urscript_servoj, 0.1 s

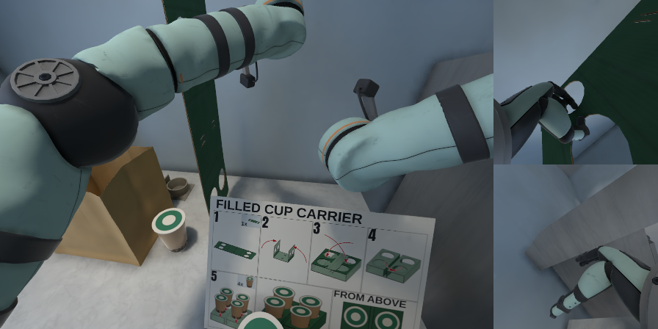R joints 154 52 -132 119 111 -127 -101, 557 -252 395, 94 -25 -22, -26 -97 0, 81, tips 13 -11 103, 18 89 104, 3 89 105. L joints 132 22 -94 41 74 -118 31, 679 150 533, 7 100 -4, -100 7 0, 10, tips 14 -22 92, 15 -52 92, 5 -38 53. Torso joints 175. Base. Head 4 22. Camera 203 6 548, 82 6 -57, 7 -100 -2
servoj([2.6863, 0.9106, -2.3005, 2.0786, 1.9442, -2.2181, -1.7624]) # right
rq_move(0) # right
set_thumb([0.013, -0.011, 0.103]) # right
set_index([0.018, 0.089, 0.104]) # right
set_middle([0.003, 0.089, 0.105]) # right
servoj([2.3093, 0.3859, -1.6338, 0.7167, 1.2939, -2.0535, 0.5438]) # left
rq_move(222) # left
set_thumb([0.014, -0.022, 0.092]) # left
set_index([0.015, -0.052, 0.092]) # left
set_middle([0.005, -0.038, 0.053]) # left
set_torso([0.175])
set_base([0.000, 0.000, 0.0000])
set_head([0.0697, 0.3842])

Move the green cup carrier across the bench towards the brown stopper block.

set_thumb([0.012, -0.010, 0.103]) # right
servoj([2.3133, 0.3957, -1.6420, 0.7515, 1.2840, -2.0666, 0.5412]) # left
rq_move(255) # left
set_thumb([0.014, -0.028, 0.088]) # left
set_index([0.016, -0.043, 0.088]) # left
set_middle([0.005, -0.038, 0.054]) # left
set_base([0.000, 0.000, -0.0001])
set_head([0.0668, 0.3842])
